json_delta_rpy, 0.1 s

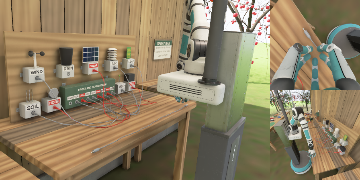R 297 -365 62, 0 -19 -98, -1 98 -19, 29, tips 0 -22 146, 22 -7 146, 13 18 147, -14 19 146, -21 -7 147. Base. Camera -370 1099 514, 58 -78 -25, -79 -60 6

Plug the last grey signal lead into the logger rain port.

{"arm": {"position": {"x": -0.4, "y": -5.0, "z": -2.8}}}
